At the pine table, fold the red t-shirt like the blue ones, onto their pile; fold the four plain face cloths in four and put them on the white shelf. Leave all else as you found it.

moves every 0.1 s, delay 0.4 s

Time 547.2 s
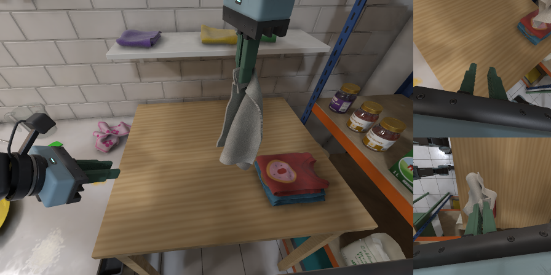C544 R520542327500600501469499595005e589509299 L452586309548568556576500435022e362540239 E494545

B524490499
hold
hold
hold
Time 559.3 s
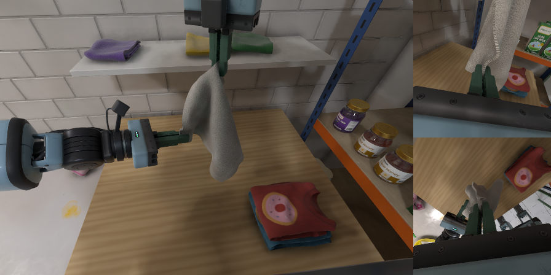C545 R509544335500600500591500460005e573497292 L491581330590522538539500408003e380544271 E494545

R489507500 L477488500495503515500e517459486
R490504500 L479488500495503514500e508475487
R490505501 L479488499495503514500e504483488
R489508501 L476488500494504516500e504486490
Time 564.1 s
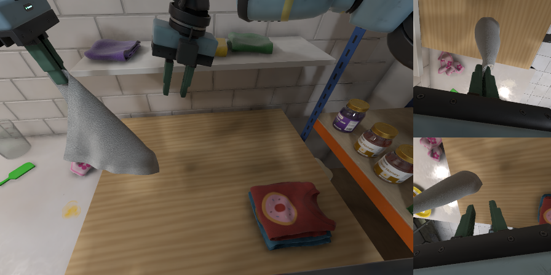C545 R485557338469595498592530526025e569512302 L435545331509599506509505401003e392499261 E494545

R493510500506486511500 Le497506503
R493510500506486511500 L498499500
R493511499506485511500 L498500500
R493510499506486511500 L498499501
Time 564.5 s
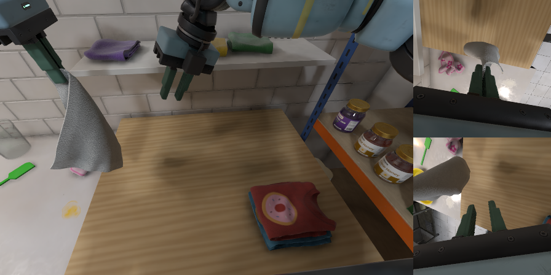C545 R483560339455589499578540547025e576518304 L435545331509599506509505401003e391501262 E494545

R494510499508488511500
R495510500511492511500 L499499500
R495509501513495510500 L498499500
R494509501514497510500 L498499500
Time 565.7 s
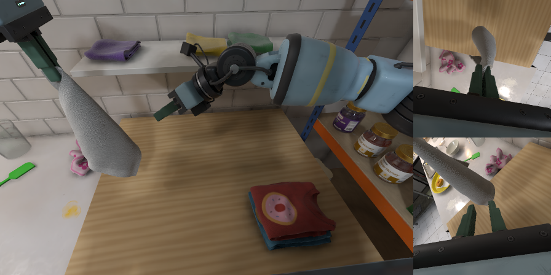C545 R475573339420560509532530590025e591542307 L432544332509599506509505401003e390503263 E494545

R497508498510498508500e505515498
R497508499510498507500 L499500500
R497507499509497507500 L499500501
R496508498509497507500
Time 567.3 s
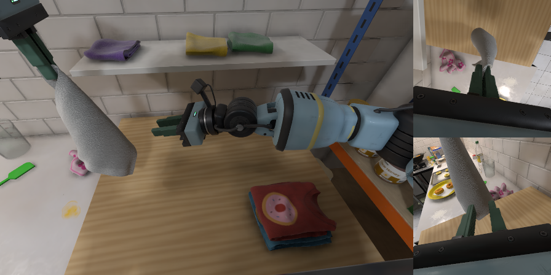C545 R471582337406529517518500598025e596558305 L431543332509599506509505401003e390503262 E494545

hold
hold
hold
hold
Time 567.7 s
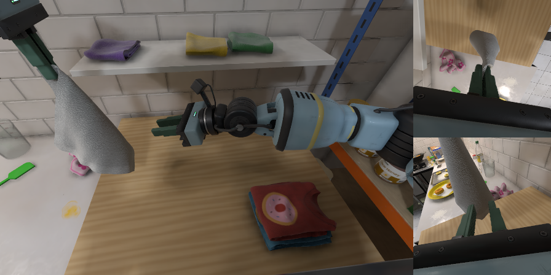C545 R471582337406529517518500598025e596558305 L431543332509599506509505401003e390503262 E494545

hold
hold
hold
hold
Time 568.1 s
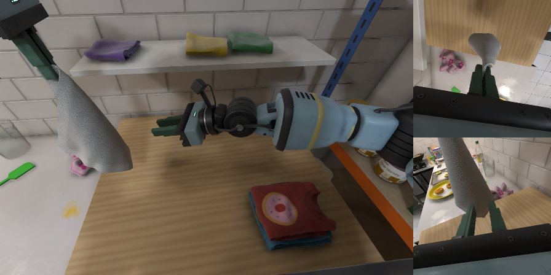C545 R471582337406529517518500598025e596558305 L431543332509599506509505401003e390503262 E494545

hold
hold
hold
hold
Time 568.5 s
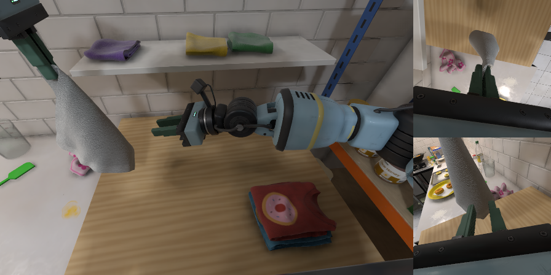C545 R471582337406529517518500598025e596558305 L431543332509599506509505401003e390503262 E494545

hold
hold
hold
hold
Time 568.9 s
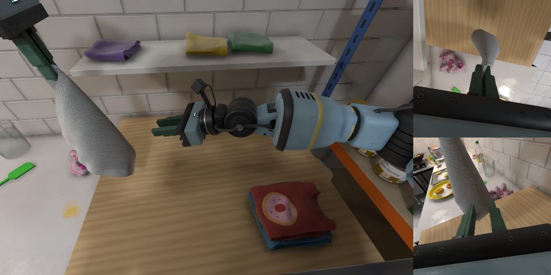C545 R471582337406529517518500598025e596558305 L431543332509599506509505401003e390503262 E494545

hold
hold
hold
hold
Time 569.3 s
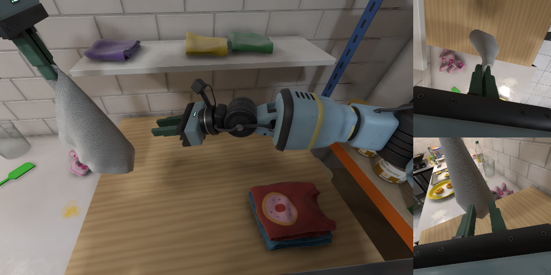C545 R471582337406529517518500598025e596558305 L431543332509599506509505401003e390503262 E494545

hold
hold
hold
hold
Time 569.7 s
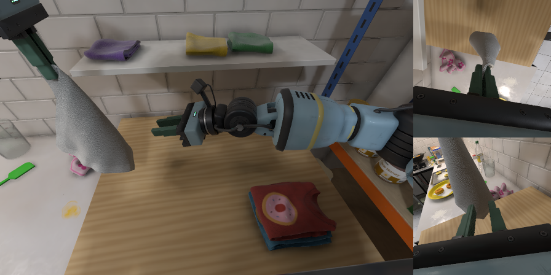C545 R471582337406529517518500598025e596558305 L431543332509599506509505401003e390503262 E494545

hold
hold
hold
hold
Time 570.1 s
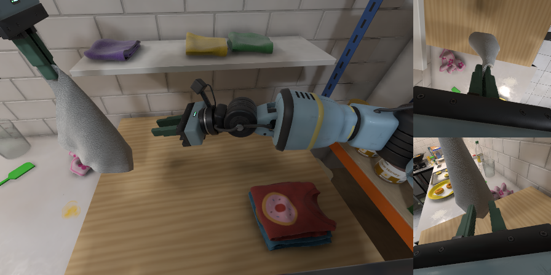C545 R471582337406529517518500598025e596558305 L431543332509599506509505401003e390503262 E494545

hold
hold
hold
hold
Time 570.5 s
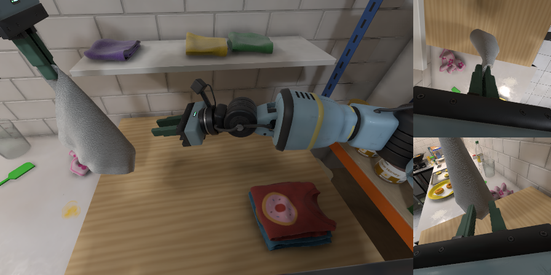C545 R471582337406529517518500598025e596558305 L431543332509599506509505401003e390503262 E494545

hold
hold
hold
hold
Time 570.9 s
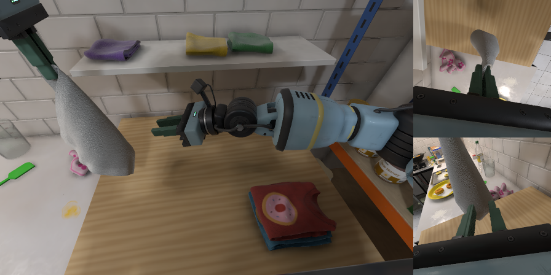C545 R471582337406529517518500598025e596558305 L431543332509599506509505401003e390503262 E494545

hold
hold
hold
hold
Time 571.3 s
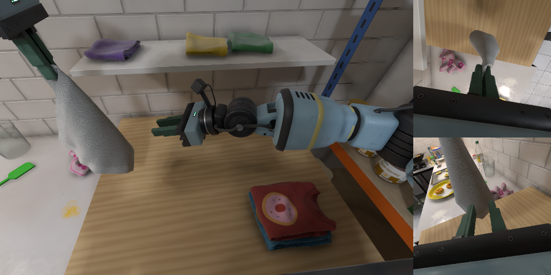C545 R471582337406529517518500598025e596558305 L431543332509599506509505401003e390503262 E494545

hold
hold
hold
hold
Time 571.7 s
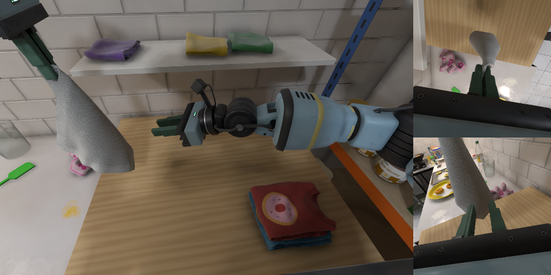C545 R471582337406529517518500598025e596558305 L431543332509599506509505401003e390503262 E494545

hold
hold
hold
hold
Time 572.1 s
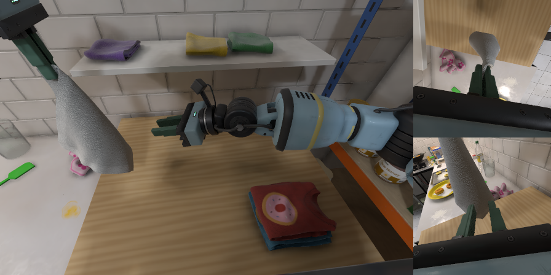C545 R471582337406529517518500598025e596558305 L431543332509599506509505401003e390503262 E494545

hold
hold
hold
L501500500503500496500
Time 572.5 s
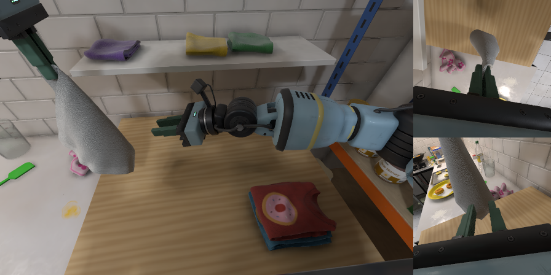C545 R471582337406529517518500598025e596558305 L431543332509599506509505401003e390503262 E494545

L501500500506499493500
L500501499508499491500
L500501499509499490500
L501500500509499489500
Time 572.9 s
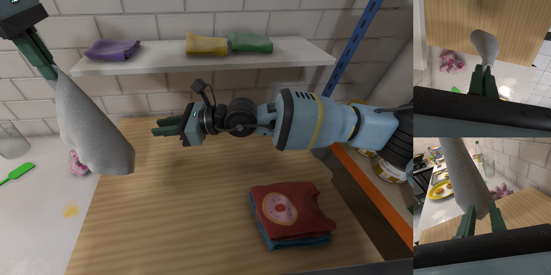C545 R471582337406529517518500598025e596558305 L431543332509599506509505401003e390503262 E494545

L502500500510498489500
L501501500511498489500
L501500499511498488500
L501500499512498486500
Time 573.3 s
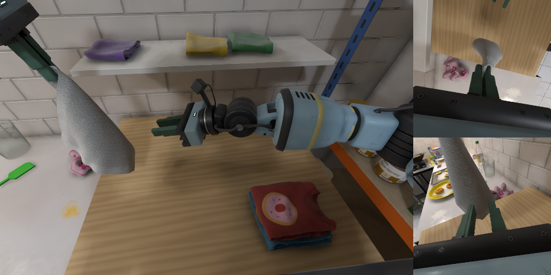C545 R471582337406529517518500598025e596558305 L431543332521596517512515402003e383507257 E494545

L501500499512498486500
L501499499512498486500
L501498499513498486500
L500499499513498487500
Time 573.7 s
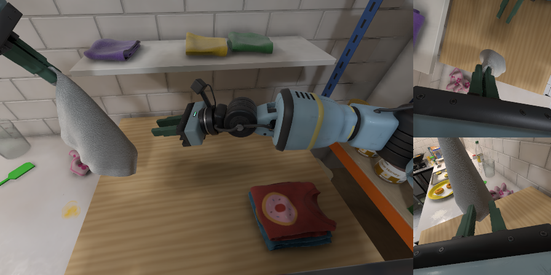C545 R471582337406529517518500598025e596558305 L432543332536587532518527406003e374514249 E494545

L500499499511498487500
L500498499510498488500
L500498499510498488500
L500498498510498489500
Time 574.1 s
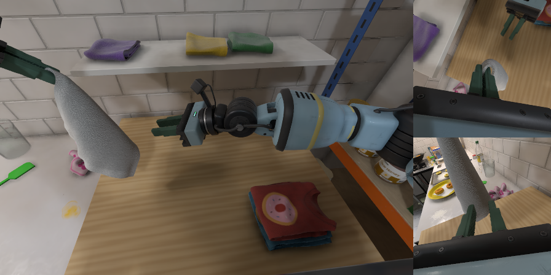C545 R471582337406529517518500598025e596558305 L432543331552570549529539413003e366524240 E494545

L500499498509498490500
L500499499509498491500
L500498499508498492500
L500499499504499495500
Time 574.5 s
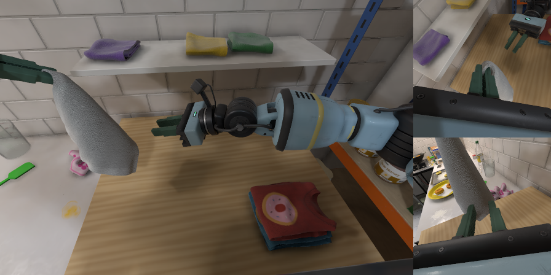C545 R471582337406529517518500598025e596558305 L432542331561551560539546421003e361532233 E494545

hold
hold
hold
hold
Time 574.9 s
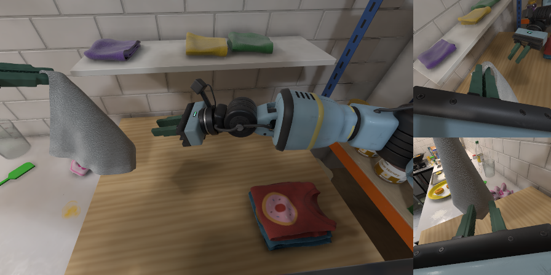C545 R471582337406529517518500598025e596558305 L432541330565534568548550428003e359538227 E494545

hold
hold
hold
hold
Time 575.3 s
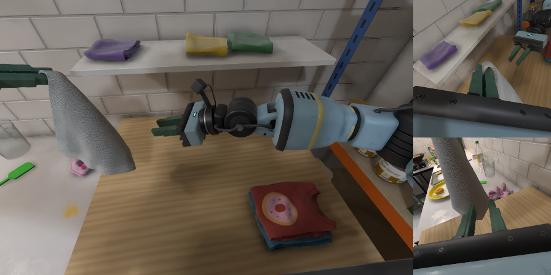C545 R471582337406529517518500598025e596558305 L432541330566533568549550429003e359539226 E494545

hold
hold
hold
hold
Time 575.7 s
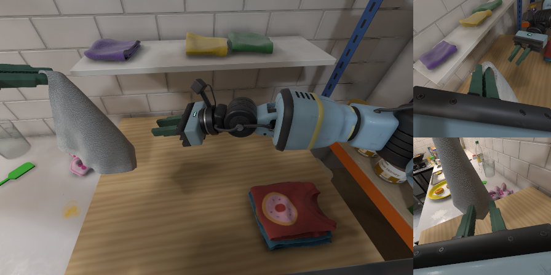C545 R471582337406529517518500598025e596558305 L432541330566533568549550428003e359539227 E494545

hold
hold
hold
hold
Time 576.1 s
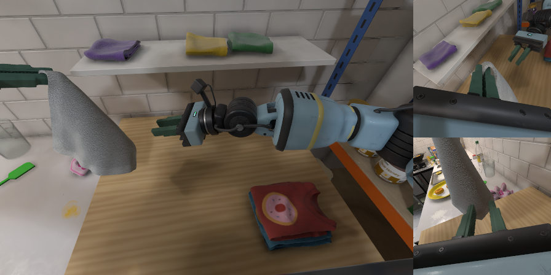C545 R471582337406529517518500598025e596558305 L432541330566533568549550428003e359539227 E494545

hold
hold
hold
hold
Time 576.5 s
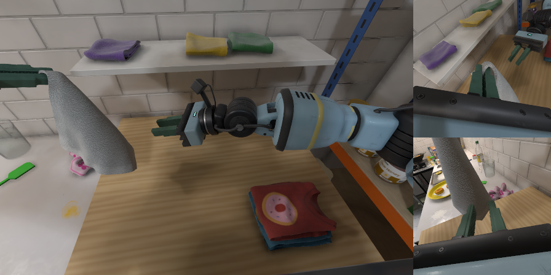C545 R471582337406529517518500598025e596558305 L432541330566533568549550428003e359539227 E494545

hold
hold
hold
hold
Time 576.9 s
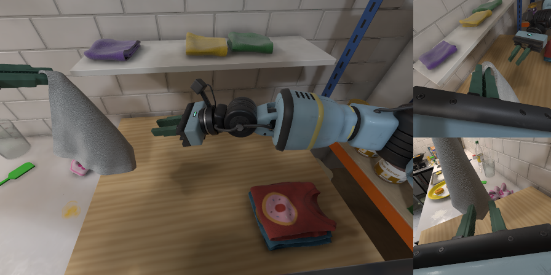C545 R471582337406529517518500598025e596558305 L432541330566533568549550428003e359539227 E494545

hold
hold
hold
hold
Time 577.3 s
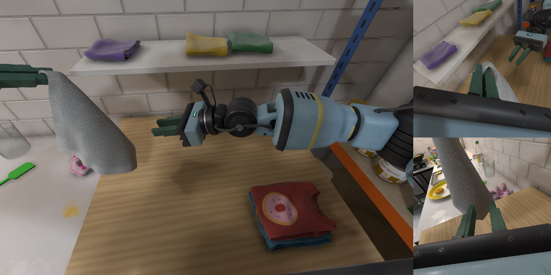C545 R471582337406529517518500598025e596558305 L432541330566533568549550428003e359539227 E494545

hold
hold
hold
hold
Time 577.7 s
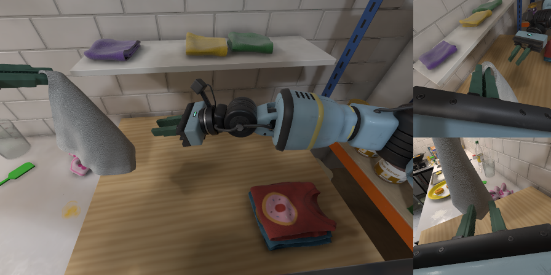C545 R471582337406529517518500598025e596558305 L432541330566533568549550428003e359539227 E494545

hold
hold
hold
hold
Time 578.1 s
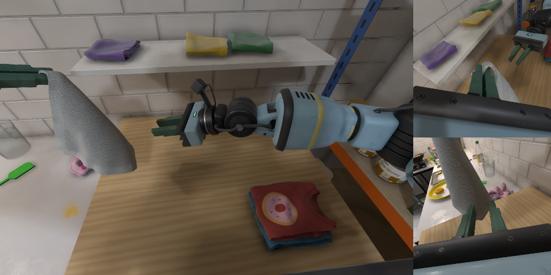C545 R471582337406529517518500598025e596558305 L432541330566533568549550428003e359539227 E494545

hold
hold
hold
hold
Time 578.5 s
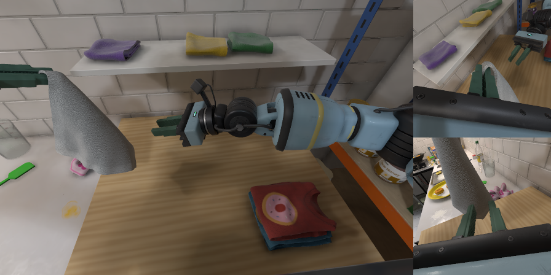C545 R471582337406529517518500598025e596558305 L432541330566533568549550428003e359539227 E494545

hold
hold
hold
hold
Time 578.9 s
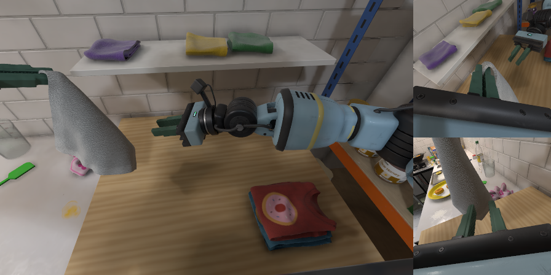C545 R471582337406529517518500598025e596558305 L432541330566533568549550428003e359539227 E494545

hold
hold
hold
hold
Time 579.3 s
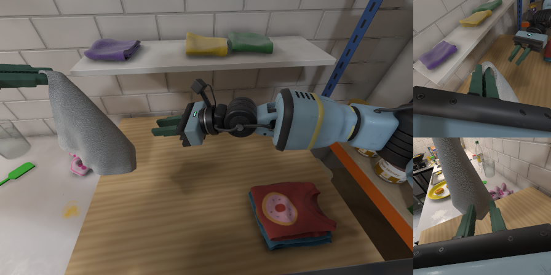C545 R471582337406529517518500598025e596558305 L432541330566533568549550428003e359539227 E494545

hold
hold
hold
hold
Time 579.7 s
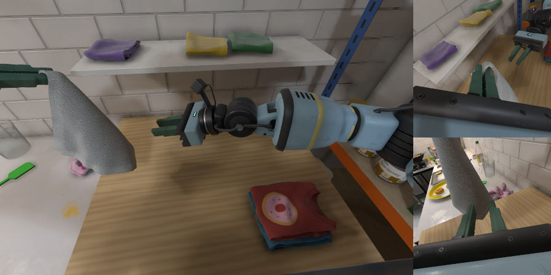C545 R471582337406529517518500598025e596558305 L432541330566533568549550428003e359539227 E494545

hold
hold
hold
hold
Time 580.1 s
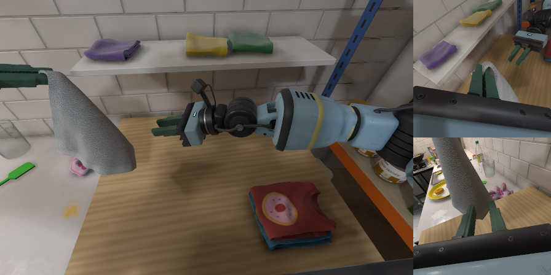C545 R471582337406529517518500598025e596558305 L432541330566533568549550428003e359539227 E494545

hold
hold
hold
hold
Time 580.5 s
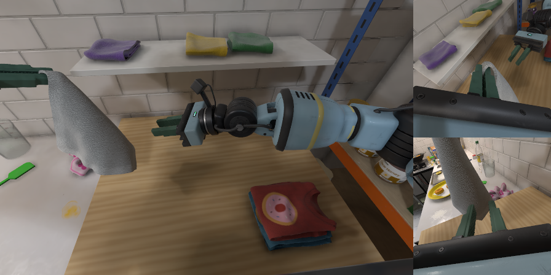C545 R471582337406529517518500598025e596558305 L432541330566533568549550428003e359539227 E494545

hold
hold
hold
hold
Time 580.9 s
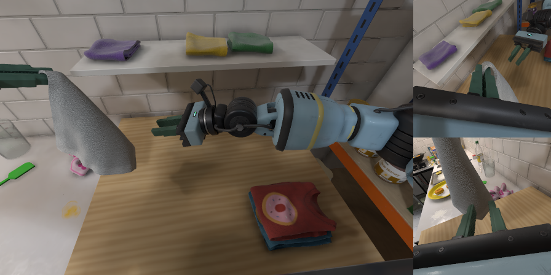C545 R471582337406529517518500598025e596558305 L432541330566533568549550428003e359539227 E494545

hold
hold
hold
hold
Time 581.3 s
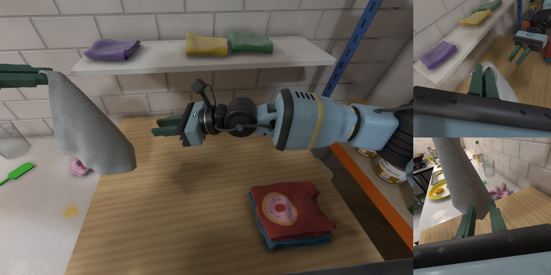C545 R471582337406529517518500598025e596558305 L432541330566533568549550428003e359539227 E494545

hold
hold
hold
hold
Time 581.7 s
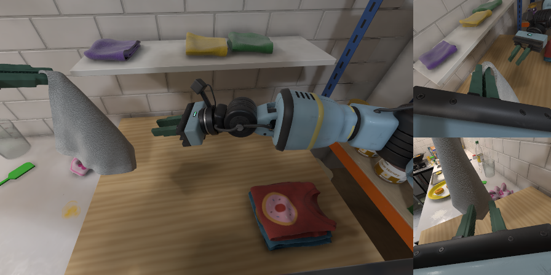C545 R471582337406529517518500598025e596558305 L432541330566533568549550428003e359539227 E494545

hold
hold
hold
hold
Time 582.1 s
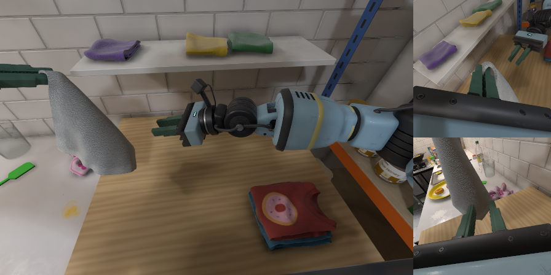C545 R471582337406529517518500598025e596558305 L432541330566533568549550428003e359539227 E494545

L507488497505503495500
L513476495509507490500
L512471495511506488500
L508470496512504488500
L503471498511502489500
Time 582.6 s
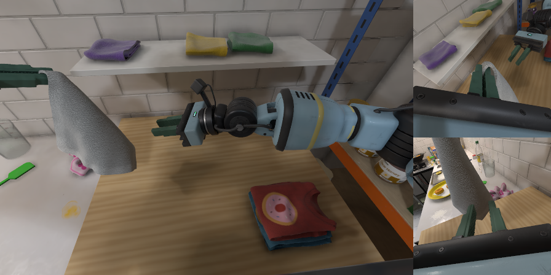C545 R471582337406529517518500598025e596558305 L432541330566532568549550429003e359539227 E494545

L499472500510499489500
L495474502510497490500
L493477504509495490500
L489480506507493491500
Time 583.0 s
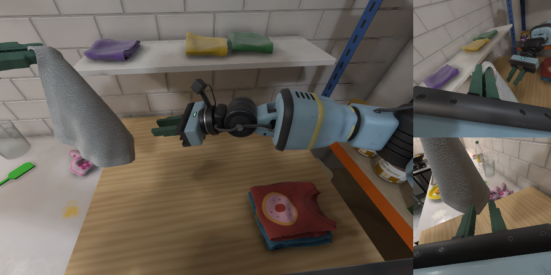C545 R471582337406529517518500598025e596558305 L436528328575509565552553433003e359541226 E494545

L487484507505492492500
L485487508504491494500
L484491509502490495500
L484495509500491496500
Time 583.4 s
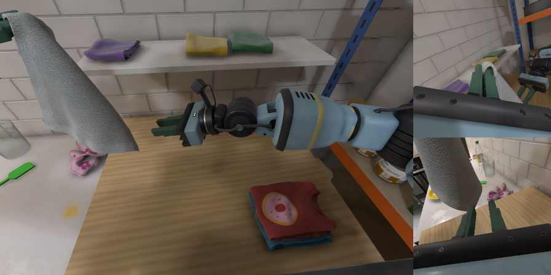C545 R471582337406529517518500598025e596558305 L434518329571489569563552443003e359543226 E494545

L486499508499491497500
L488502507498492498500
L490504506497494499500
L490506506497494500500
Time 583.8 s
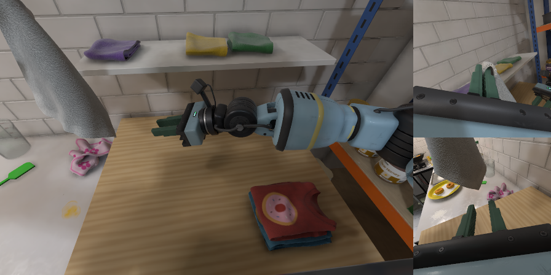C545 R471582337406529517518500598025e596558305 L428513332561481577574549453003e359543225 E494545

L490506505497494500500
L493507504496496500500
L495508503496497501500
L494507503496497501500
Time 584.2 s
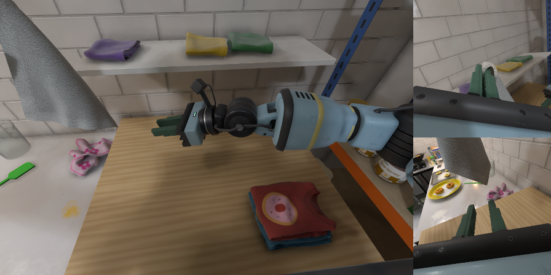C545 R471582337406529517518500598025e596558305 L422514336551482584580545461003e359539223 E494545

L495507503496496501500e499502499
L496507502496497501500e498508499
L496513501494497502500e499509500
L497506498494498503500e499504497
